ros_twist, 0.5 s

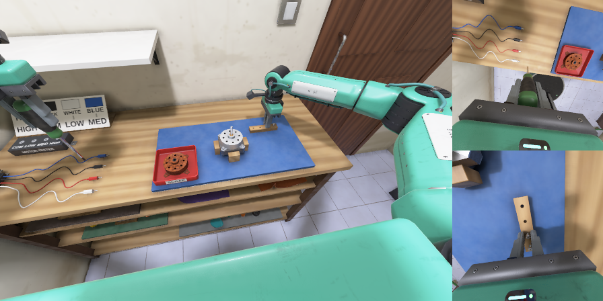R 664 -294 52, -1 0 -100, 100 0 -1, 15. L 493 348 302, 0 0 -100, -2 -100 0, 29. Base. Head -10 50. Camera 131 -13 548, 63 -11 -77, -17 -98 0

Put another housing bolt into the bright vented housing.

right_twist: {linear: {x: 0.000, y: 0.000, z: 0.012}, angular: {x: 0.00, y: -0.02, z: 0.00}}
right_gripper: {position: 0.000}
left_twist: {linear: {x: 0.000, y: 0.000, z: 0.000}, angular: {x: 0.00, y: 0.00, z: 0.00}}
left_gripper: {position: 0.000}
cmd_vel: {linear: {x: 0.000, y: 0.000}, angular: {z: 0.000}}
head: {pan: 0.00, tilt: 0.00}
